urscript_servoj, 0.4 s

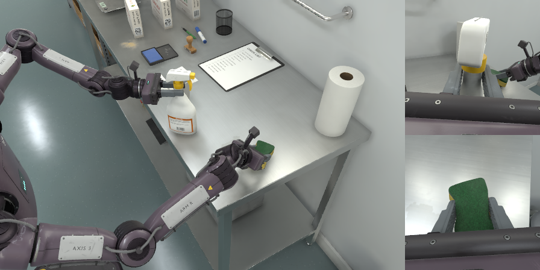R joints 60 18 -36 50 -37 -32 49, 823 -152 40, 75 24 -61, 31 -95 0, 49. L joints 98 56 -118 106 23 -16 88, 668 107 196, 84 -54 0, -54 -84 0, 29. Torso joints 688. Camera 322 -734 957, 30 60 -74, 88 -48 -3
servoj([1.0487, 0.3109, -0.6260, 0.8730, -0.6467, -0.5520, 0.8627]) # right
rq_move(141) # right
servoj([1.7056, 0.9782, -2.0592, 1.8559, 0.3993, -0.2785, 1.5358]) # left
rq_move(187) # left
set_torso([0.688])

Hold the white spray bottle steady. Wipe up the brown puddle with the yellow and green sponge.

servoj([1.0339, 0.3245, -0.6394, 0.8572, -0.6282, -0.5159, 0.8508]) # right
rq_move(145) # right
servoj([1.7053, 0.9774, -2.0592, 1.8563, 0.4001, -0.2793, 1.5342]) # left
rq_move(254) # left
